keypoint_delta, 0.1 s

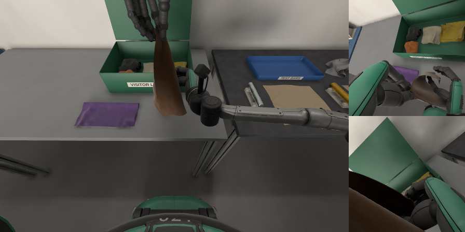R -26 296 397, -85 22 47, 49 1 87, 27, tips 15 26 124, 21 68 125, 4 67 125, -13 68 121, -27 70 109. L -32 133 335, 13 97 -21, 68 -24 -70, 0, tips 15 -40 126, 20 -51 126, 5 -48 125, -13 -47 122, -27 -48 109. Base. Head 0 46. Camera 475, 0 80 59, 100 0 0

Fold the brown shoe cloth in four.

R504499497503501505497501496t500506499i500497500m500499500r500495500l500495500 L500500500t502480493i499511496m500504498r500500500l500500500 B500500500 E500499
